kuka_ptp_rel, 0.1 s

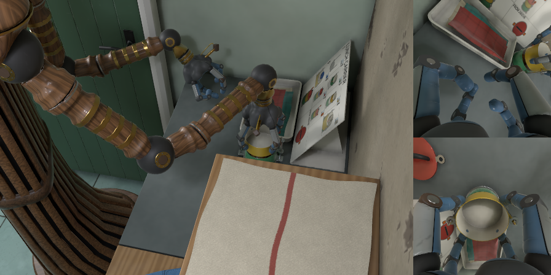R joints 26 34 -51 79 26 -101 -80, 722 -167 918, 0 0 -100, -27 96 0, 110, tips 0 -64 179, 65 0 179, 0 65 179, -64 0 179. L joints -30 -5 27 107 27 -68 138, 651 115 906, 52 -42 -74, 53 -52 67, 27, tips 0 20 171, 34 0 132, 0 -27 179, -34 0 132. Torso joints 540. Base. Camera 323 -1169 2155, 13 65 -75, 96 -27 -6

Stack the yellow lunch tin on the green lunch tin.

R: PTP_REL {A1 0.01, A2 -0.10, A3 -0.03, A4 -0.39, A5 -0.09, A6 0.43, A7 -0.16}
R: GRIP(94.7)
L: GRIP(26.8)
L: SET_thumb({thumb_x 0.0, thumb_y 0.7, thumb_z 1.5})
